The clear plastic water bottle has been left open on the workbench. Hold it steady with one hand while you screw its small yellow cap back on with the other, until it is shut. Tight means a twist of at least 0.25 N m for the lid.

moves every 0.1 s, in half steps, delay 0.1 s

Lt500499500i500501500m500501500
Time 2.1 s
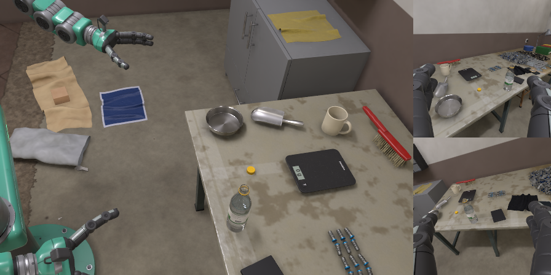C548 R469667327587529540535520409126t500425646i512574647m488574647e361606309 L456671492592507461461502408126t500575645i512426647m488426647e349621531

R509504504t500506500i500494500m500494500 L511508494501500503500t500494500i500506500m500506500
R524510511499498497500t500512500i500489500m500489500 L527520485502498505500t500488500i500512500m500512500
R542518518500498494500t500511500i500489500m500489500 L549534472505496508500t500489500i500512500m500512500
R558524527499498491500t500504501i500499500m500499500 L566546461508494512500t500490500i500511500m500511500
R569530533499496491500t500510502i500492502m500492502 L577554455509494514500t500493500i500511500m500511500
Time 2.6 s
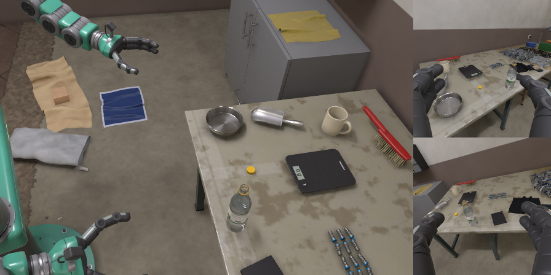C548 R476670330587526541537519409109t500436646i512562647m488562647e364611305 L463676488592512463462502407107t500563646i512439647m488439647e355623530

R575536539499496491500t500500499i500497499m500497499e555590451 L583560452511492517500t500495500i500511500m500511500
R577540540497498490500t500500498i500498499m500498499e565590459 L586560454511492515500t500495500i500511500m500511500
R573542543497498490500t500498499i500502499m500502499e572586470 L587558452511492515500t500494500i500511500m500511500
R571544544497496490500t500513501i500492501m500492501e576584476 L587558452511490515500t500492500i500511500m500511500
R567548547497496490500t500501500i500499500m500499500e577584484 L586560454511490515500t500491500i500512500m500512500
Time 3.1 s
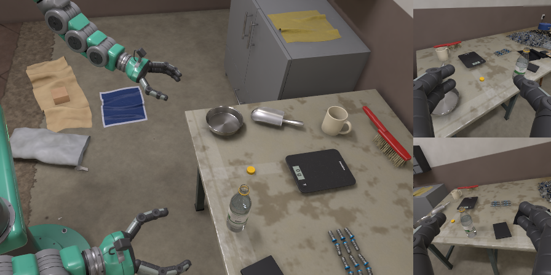C548 R495679340588519544542514410105t500439646i512560647m488560647e379633293 L485692476591527469467506406081t500554646i512455647m488455647e381625516

R564552550499496491500i500501499m500501499e578582492 L586562456511490515500t500491500i500505500m500505500
R559552553500496489500i500504499m500504499e584568500 L587562458511492515500t500491500i500505500m500505500
R555556553498496489500e593548508 L585566458511492517500t500491500
R548560553497498490500e607524517 L586564460511490515500t500496500i500502500m500502500
R543564555497498490500e617516526 L584568459511490515500t500495499i500507499m500507499
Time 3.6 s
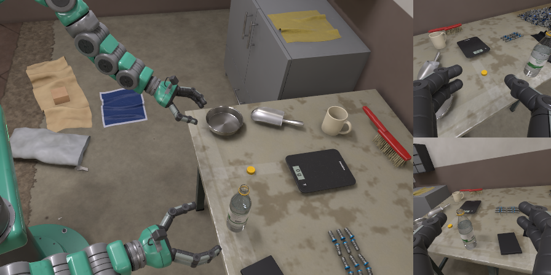C548 R510693354587512547547509412103t500439646i512560647m488560647e401650292 L507709465588543478472510405059t500540646i512464647m488464647e406629494

R539564556498498489500e605534528 L585568462511492515500t500498500i500501500m500501500
R529568558498496489500 L584570466511492515500t500495499i500503499m500503499
R522568560500496489500 L583572468512492513500t500498500i500497500m500497500
R513570561500496489500e554590521 L582576470512490513500i500498500m500498500
R506570562498496489500 L583574474510490512500
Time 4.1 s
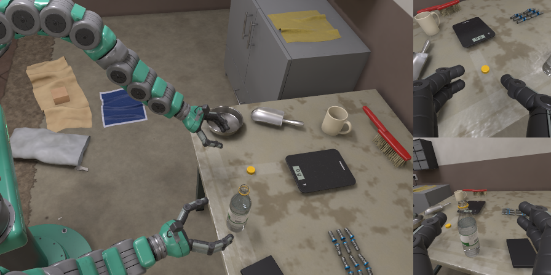C548 R518710369586504550550504414103t500439646i512560647m488560647e426661299 L528729456582556489476516404052t500536645i512467646m488467646e427641471

R499568558499498491500 L576580476508494512500
R493560553500498496500 L569576482505496508500
R492548542 L558562488505498504500
R493532529 L544548498502498501500
R495520518 L526526504
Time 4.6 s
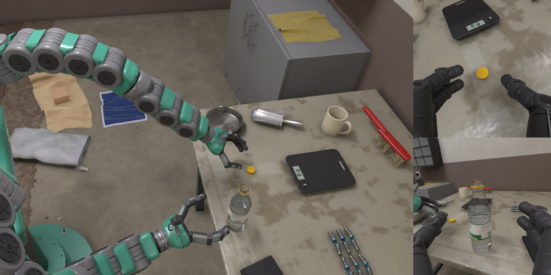C548 R518725382586500552552500414103t500439646i512560647m488560647e437680305 L545747451577563495478520404053t500536646i512466646m488466646e442661457

R497508507 L509512504
L502500501
hold
Rt500501500i500499500m500499500 Lt500499500i500501500m500501500
R509506505t500508500i500494500m500494500 L504504500t500498500
R523518513t500511500i500488500m500488500 L511510500t500496500i500503500m500503500
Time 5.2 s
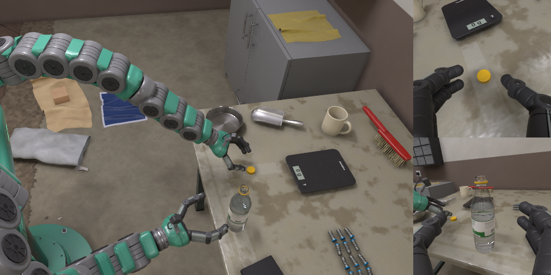C548 R517727383586500552552500414103t500440646i512560647m488560647e438683306 L548750451578563496479519404053t500536646i512466646m488466646e445666457

R538532523t500503500i500498500m500498500 L519518501t500497500
R554542533t500506501i500496501m500496501 L524524499t500497500
R566548540t500498500i500496500m500496500 L526530499t500491498i500507499m500507499
R570552546t500500499i500496500m500496500 L524536499t500498500i500502500m500502500
R573550545t500501499i500497499m500497499 L522532500t500494498i500505499m500505499
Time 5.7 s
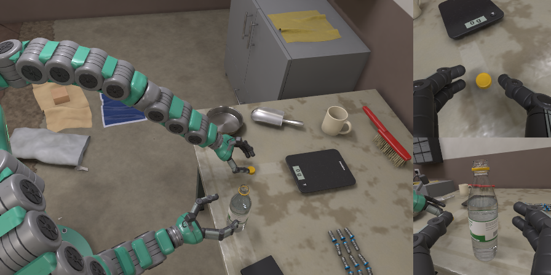C548 R528735390585500553553500415086t500448646i512551647m488551647e450686318 L552755451577563496479519404044t500530645i512469646m488469646e448673457

R575540546t500501500i500499500m500499500e569512599 L513530499t500503501i500499501m500499501
R568526541t500507500i500494500m500494500e560506589 L506526500
R554518532t500502500i500499500m500499500 L504516500t500504501
R540512524t500503500i500497500m500497500 L504512500i500499500m500499500
R530506518t500499500i500502500m500502500 L503510499
